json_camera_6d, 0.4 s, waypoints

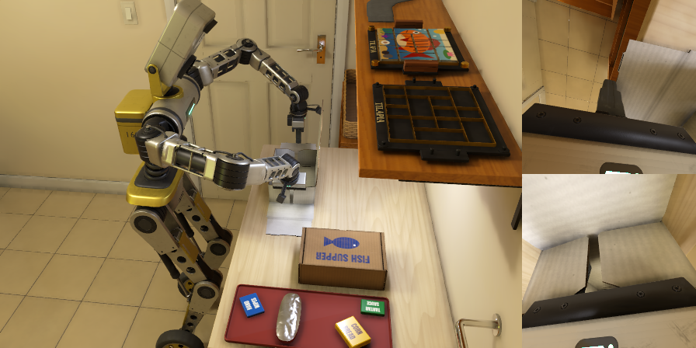R 106 64 1716, 10 43 90, -99 -5 14, 64. L 155 -138 2012, 4 81 58, -11 58 -81, 0. Base. Camera 1060, -4 -82 -57
{"right": {"position": [0.106, 0.064, 1.716], "rotation": [-0.106, 0.901, -0.421, -0.989, -0.051, 0.140], "gripper": 0.064}, "left": {"position": [0.155, -0.138, 2.012], "rotation": [0.993, 0.033, -0.117, -0.114, 0.580, -0.807], "gripper": 0.000}, "base": [0.000, 0.000, 0.000]}

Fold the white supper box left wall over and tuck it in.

{"right": {"position": [0.105, 0.078, 1.725], "rotation": [-0.107, 0.905, -0.412, -0.989, -0.056, 0.134], "gripper": 0.064}, "left": {"position": [0.155, -0.155, 1.989], "rotation": [0.993, 0.034, -0.115, -0.116, 0.518, -0.848], "gripper": 0.000}, "base": [0.000, 0.000, 0.000]}
